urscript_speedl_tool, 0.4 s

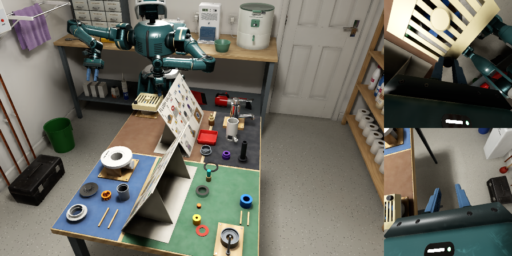R -607 751 1553, -11 76 -64, -99 0 17, 35. L -203 846 1551, -1 100 3, -19 -3 98, 22. Base. Camera 957, 0 58 81, 100 0 0

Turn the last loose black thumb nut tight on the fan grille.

speedl(in_tool([0.000, 0.000, 0.000, 0.00, 0.00, 0.00]), a=5) # right
rq_move(173) # right
speedl(in_tool([0.000, -0.002, 0.001, 0.01, 0.00, 2.18]), a=5) # left
rq_move(219) # left
set_base([0.000, 0.000, 0.000])
